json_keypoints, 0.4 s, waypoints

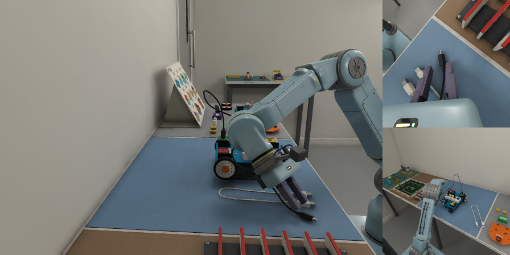R 440 259 35, -54 45 -71, 63 77 0, 27. Base. Camera 610 837 376, 9 -95 -29, -100 -9 -1
{"arm": {"points": [504.9, 205.6, 119.9, 424.8, 241.0, 34.6, 454.5, 277.2, 34.6]}, "base": [0.0, 0.0, 0.000]}

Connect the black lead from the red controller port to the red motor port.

{"arm": {"points": [490.6, 216.6, 102.1, 410.6, 251.9, 16.7, 440.3, 288.1, 16.7]}}
